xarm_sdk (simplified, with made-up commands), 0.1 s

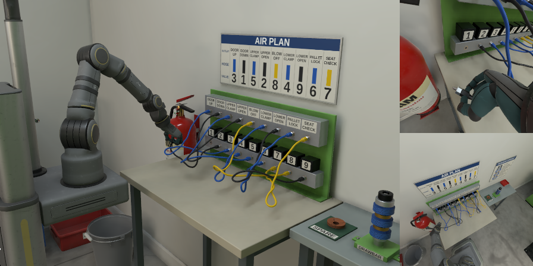R 503 131 920, 18 48 -86, 54 -78 -32, 0, tips 14 29 89, 16 47 91, 5 37 53. Base. Camera -356 -1190 1426, 58 77 -28, 80 -60 0
arm.set_servo_cartesian([502.8, 131.3, 920.3, -159.8, -23.5, 26.6])
arm.set_gripper_position(5)
arm.move_thumb(14.2, 29.0, 89.5)
arm.move_index(15.7, 47.3, 90.9)
arm.move_middle(5.5, 36.9, 53.1)
base.move(0.0, 0.0, 0.0)

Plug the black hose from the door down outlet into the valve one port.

arm.set_servo_cartesian([521.0, 113.8, 915.8, -166.7, -25.1, 12.4])
arm.set_gripper_position(0)
arm.move_thumb(18.3, 51.3, 73.6)
arm.move_index(20.9, 25.8, 73.9)
arm.move_middle(5.5, 36.9, 53.0)
